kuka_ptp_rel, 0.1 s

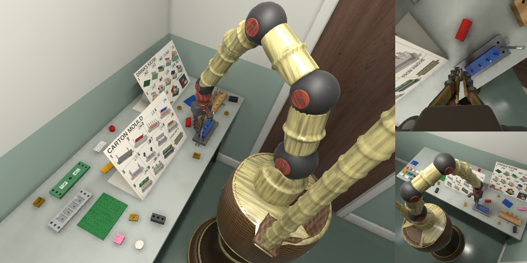R joints 21 15 43 97 0 25 5, 482 -176 93, -1 0 -100, -44 -90 0, 7. Torso joints 303. Base. Camera 99 542 993, 31 -58 -75, -81 -58 11

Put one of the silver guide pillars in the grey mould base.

PTP_REL {A1 -0.02, A2 0.14, A3 0.05, A4 -0.08, A5 0.00, A6 -0.11, A7 0.02}
GRIP(0.4)
